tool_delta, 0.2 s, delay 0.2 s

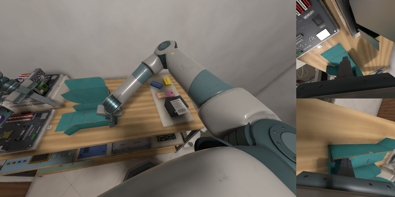R -274 593 328, -44 87 21, -90 -42 -14, 0. L -586 498 365, 51 86 3, 20 -16 97, 0. Base. Head -24 50. Camera 611, 0 77 64, 100 0 0

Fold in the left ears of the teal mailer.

R503494510501501500500 L494552540495496462501 B500500500
